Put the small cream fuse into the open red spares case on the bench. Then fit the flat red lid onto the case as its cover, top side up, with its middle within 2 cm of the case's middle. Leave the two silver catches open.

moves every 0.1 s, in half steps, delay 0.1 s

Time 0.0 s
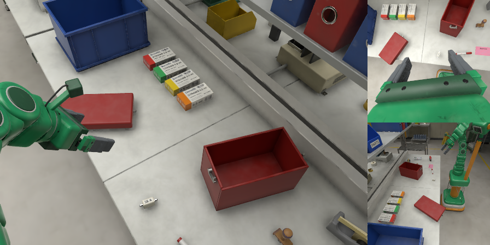C551 R454634352539579546575502434094e453582258

hold
R502514501500502500500
R508534503497506500492
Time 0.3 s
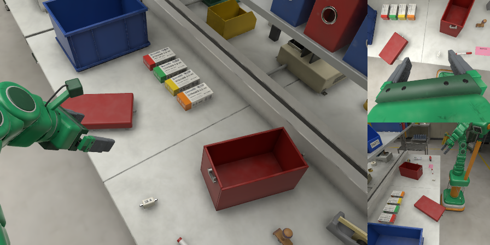C551 R454635352539579546574502433094e453583258

R512562507496512502500
R518586509496518502495
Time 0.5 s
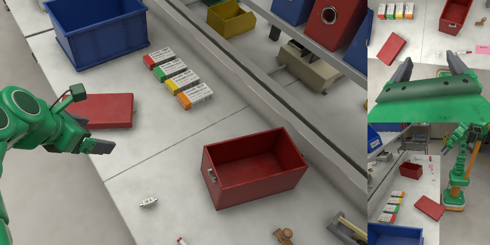C551 R456642353541580543571501430086e452584261

R523602510494520501500
R523608510493520502494
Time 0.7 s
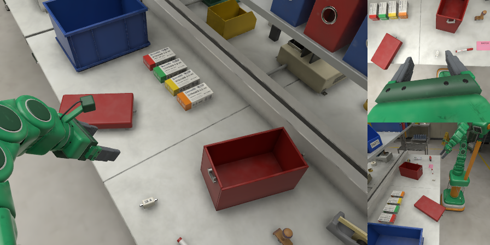C551 R458654355544581538566500425081e449586266

R525610510495520503500
R525610510495520503494e490526561
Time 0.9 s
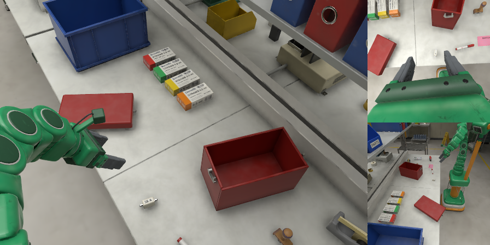C551 R460663356546582534561499421075e448587269

R525612510493520505500
R523608510495518506495
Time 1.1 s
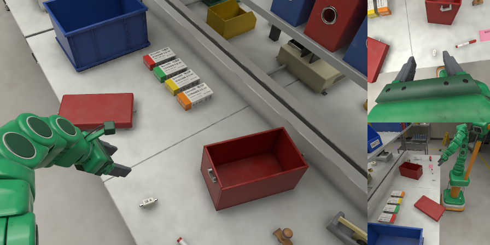C551 R463675357547584528555497416069e446590276

R524612509495518506500
R524612509496518505496
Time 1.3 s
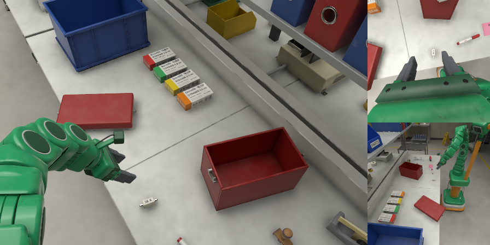C551 R466691359547586522547496412064e444595289

R525610507496518505500
R525610504498516506500
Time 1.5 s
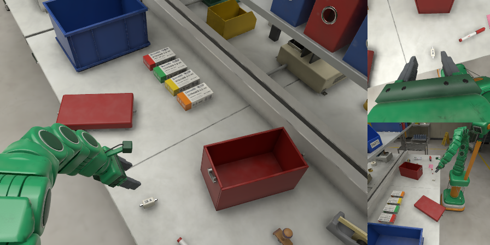C551 R469704359547587517541495409060e441600298

R524610499501514506500
R521606493505510504500
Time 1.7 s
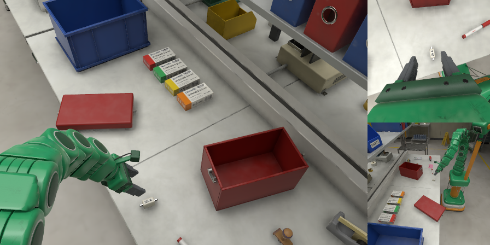C551 R472716359546587514536496407060e440605307

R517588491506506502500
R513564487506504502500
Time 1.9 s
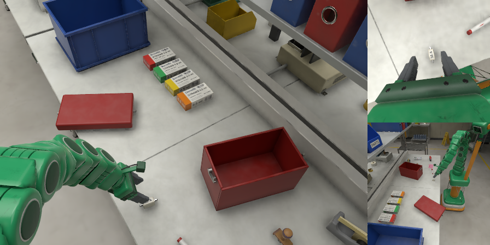C551 R474727359546587514533497406060e435611314

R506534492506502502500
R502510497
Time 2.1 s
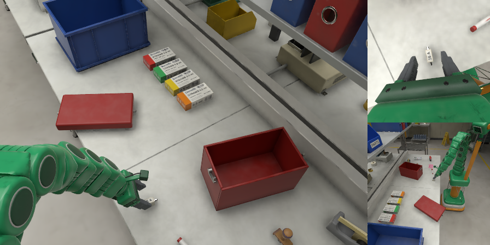C551 R475731357546587515532499405060e432614316

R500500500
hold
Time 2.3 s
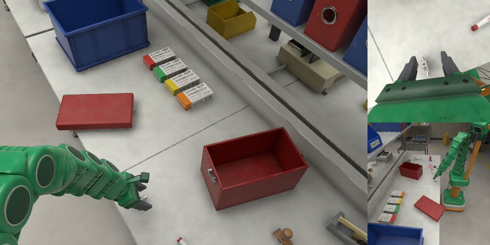C551 R475731357546588516532500405060e432614316

hold
R493500502500498500500
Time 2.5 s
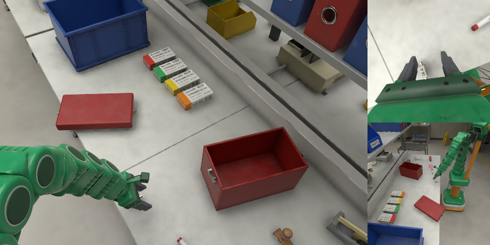C551 R475731357546588516532500405060e432614316

R481500505498494503500
R465502508498488506500
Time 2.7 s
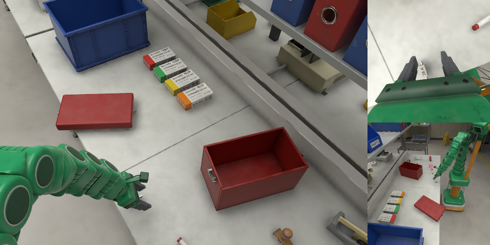C551 R473732358545588516534500406060e433613316

R453502511498484509500
R451502510495484509500
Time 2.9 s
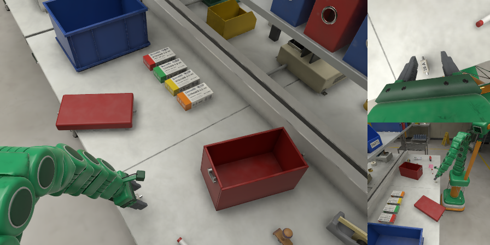C551 R468732359541589518540500408060e433613315

R460502509497486508500
R477500507499492504500
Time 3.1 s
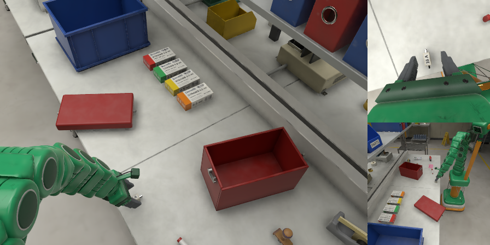C551 R464732360538591518544500410060e434612315

hold
R498500499
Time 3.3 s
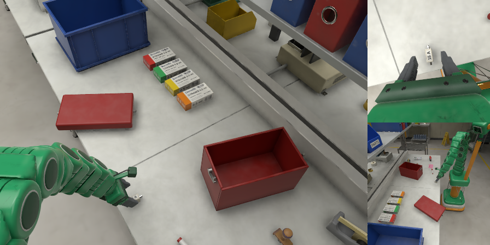C551 R462732360537591519546500411060e435612314

hold
R500500500499500502497
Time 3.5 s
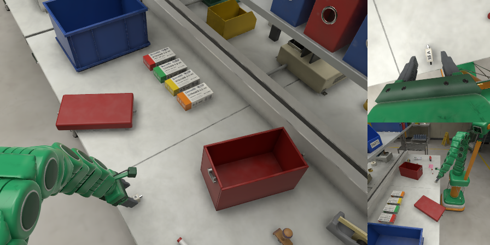C551 R462732360537591519546500411060e435612314

R502506501
R504516501500500500496
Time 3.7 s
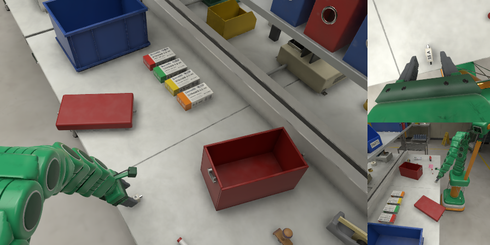C551 R462733360536591518546500411057e436612315

R508528503
R509538505500502500497
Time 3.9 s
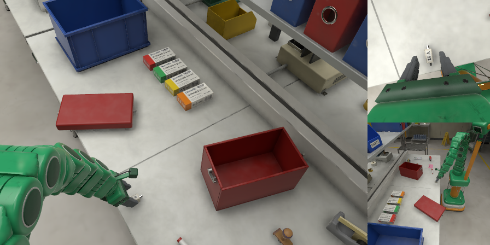C551 R463736361536591519546500411053e434614317

R509538502
R507532501
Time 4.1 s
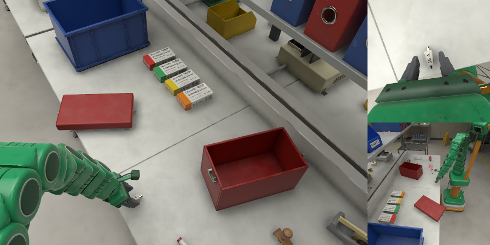C551 R464740361537591518545499411050e432618322

R503520500500500503500
hold
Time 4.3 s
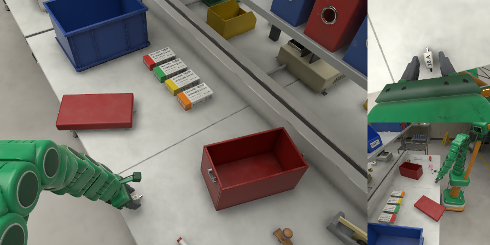C551 R464743361536592518545500411050e431619324

hold
R500498500500500500460
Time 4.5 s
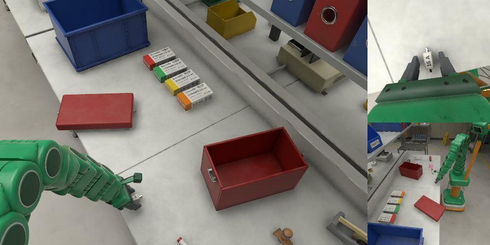C551 R464743361536592518545500411050e432619323

R500500500500500500460
R500500500500500500460
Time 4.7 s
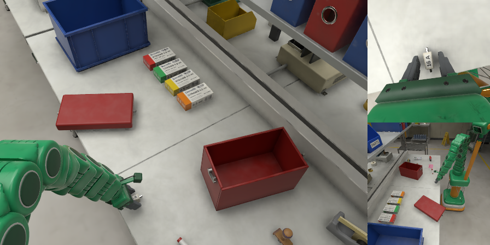C551 R464743361536592518545500411033e432619323

R501500498500500500467
hold
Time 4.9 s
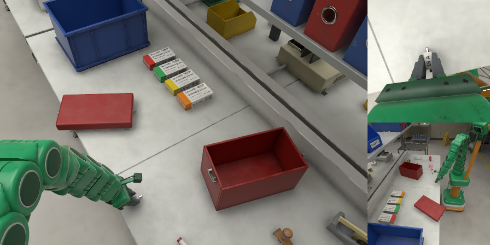C551 R464743361536592518545500411019e432619323

hold
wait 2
R500478500
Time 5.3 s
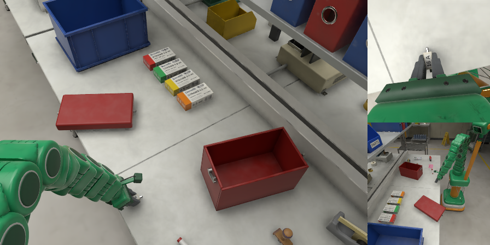C551 R464743361536592518545500411019e432619323

R502454501501502498500
R515430507500504497500
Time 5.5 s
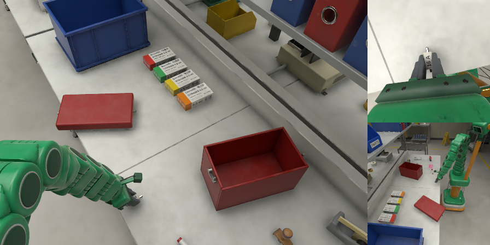C551 R465739361536592518545500411019e434616319

R534414514498504496500
R564410522499504494500
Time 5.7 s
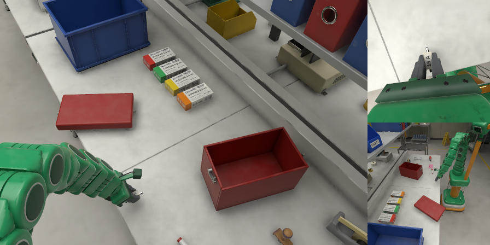C551 R467731362537591517544500410019e443610314

R587416525501506493500
R597418526503508490500
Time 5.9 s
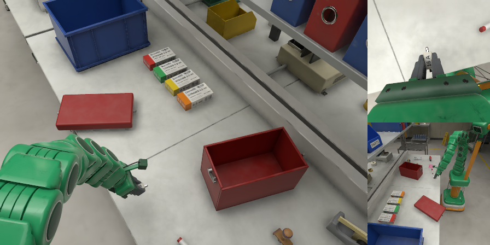C551 R475721364538591517542499409019e452607309

R598420524503506490500
R601420524503506490500
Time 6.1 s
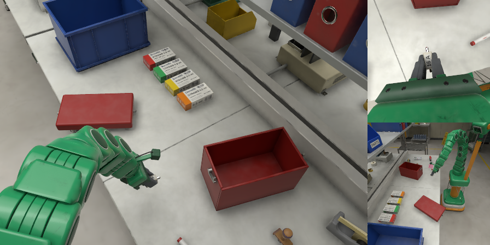C551 R485712367542590516539498408019e458605306

R603420525505506491500
R602426522505504491500
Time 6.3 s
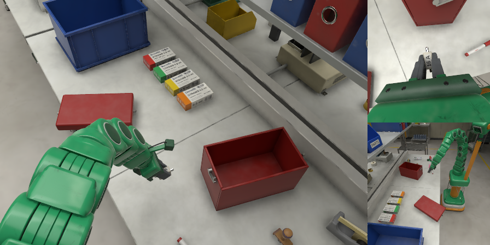C551 R496704369544588516537498407019e464603304

R608430524505504491500
R613442525503506490500
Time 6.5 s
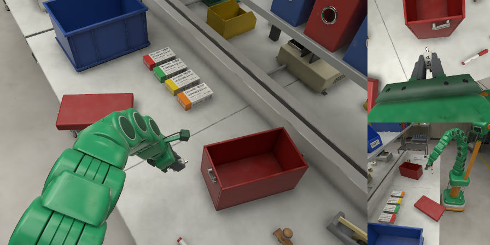C551 R508696372546587517536499407019e470602303

R620456526503506490500e553508514
R626478528505504491500
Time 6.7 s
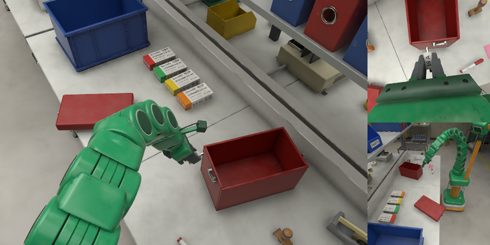C551 R520690374549586516533498406019e476603304

R626500528503504492500
R626512528503504492500
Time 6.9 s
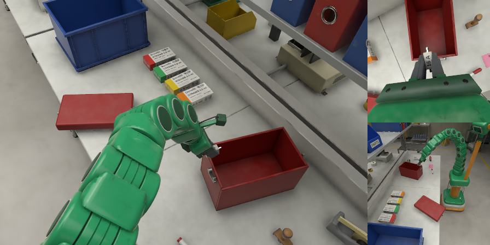C551 R534689377551585516532499405019e484606308

R623524528503504492500
R621530527
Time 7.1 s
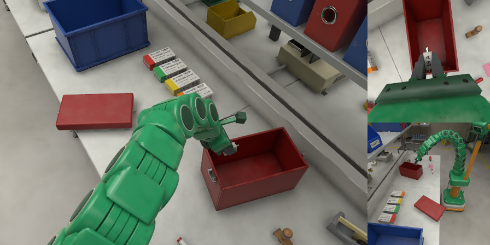C551 R548691380552584515530499405019e491610313

R614534524504502495500
R593528518502504494500
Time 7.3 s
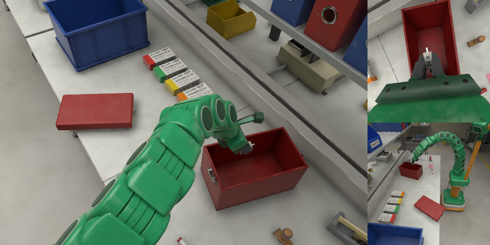C551 R557693382552584515530499404019e494613315

R564520512
R535510507
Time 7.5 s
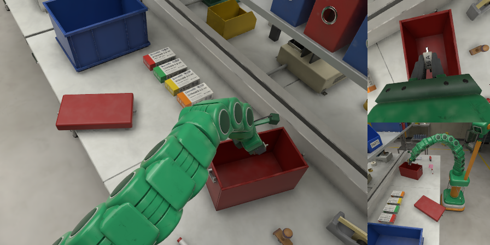C551 R570697385554583515528499404019e501619321

hold
hold
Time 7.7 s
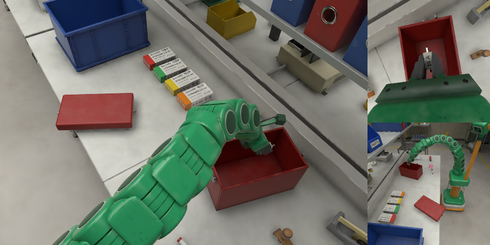C551 R572698385555582515528499404019e501620321

hold
R508518503
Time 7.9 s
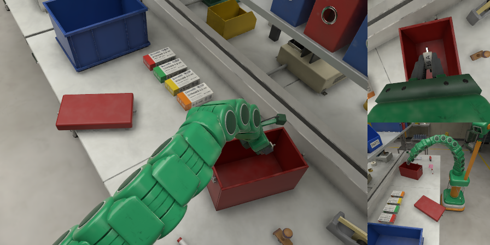C551 R572698385555582515528499404019e501620321

R513538506
R521560506503500500500
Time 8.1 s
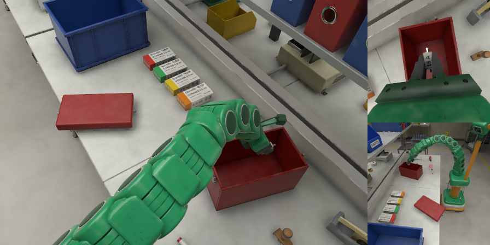C551 R574701386555582515528499404019e503622322

R523576506e529550512
R525584507
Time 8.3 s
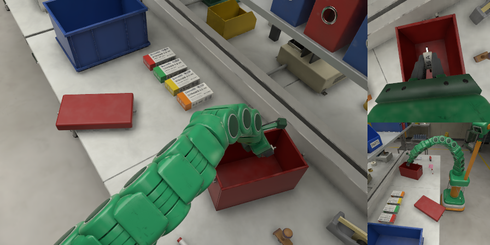C551 R576708386555582516528500404019e506627324

R524584509
R523586506
